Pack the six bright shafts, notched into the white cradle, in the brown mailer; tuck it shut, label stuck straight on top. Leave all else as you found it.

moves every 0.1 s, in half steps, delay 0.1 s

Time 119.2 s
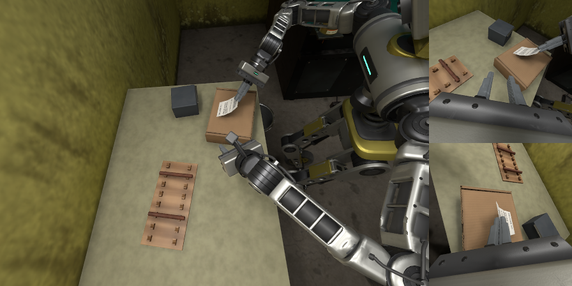C561 R510646377447566447418446515000e571619470 L499634324464562570589500546030e575609241

R517532496
R513534499
R511532498
R509528499
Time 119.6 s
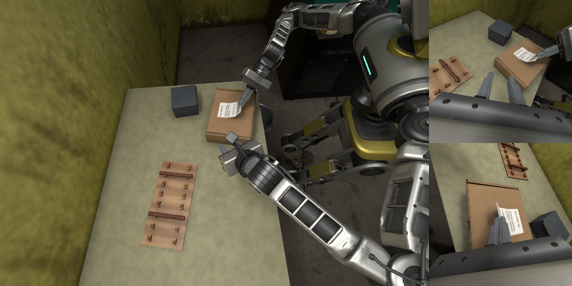C561 R514653377447566447418446515000e573623471 L499634324464562570589500546030e575609241

R506518498
R504506500500500500518
hold
hold
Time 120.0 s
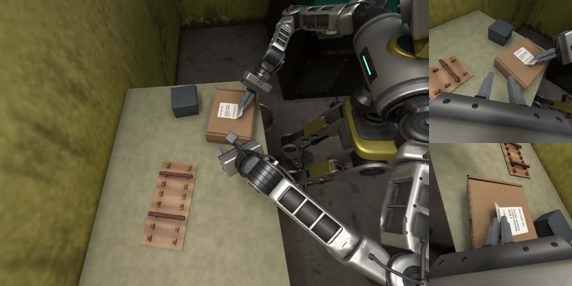C561 R514656376446566447418445515018e575625471 L499634324464562570589500546030e575609241

hold
hold
hold
hold
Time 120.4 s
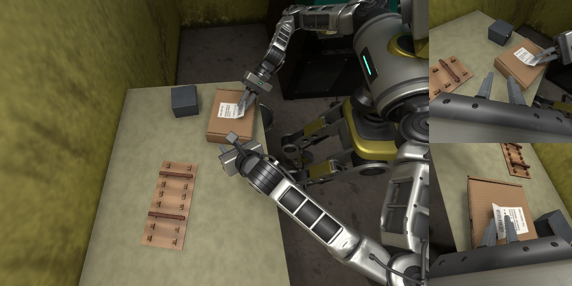C561 R515656376446566447418445515018e575625471 L499634324464562570589500546030e575609241

R515500498
R530498495
R538498492e506500506
R538496492
